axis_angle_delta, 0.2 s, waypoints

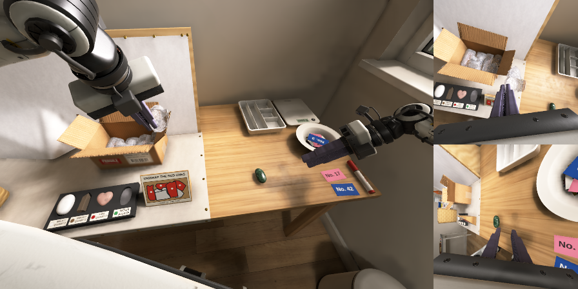R 535 -194 93, -17 69 -70, 17 -68 -71, 30. L 405 265 260, 38 14 -91, 66 -74 16, 3. Base. Head 15 48. Camera 146 21 529, 65 17 -74, 26 -97 0

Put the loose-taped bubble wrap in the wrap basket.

right position: 0.0 0.0 0.0; rotation: -0.95 -0.32 -0.02 0.1
left position: -2.5 6.6 0.5; rotation: 0.22 0.25 0.94 5.3; gripper: 0.0
base: 0.0 0.0 0.0
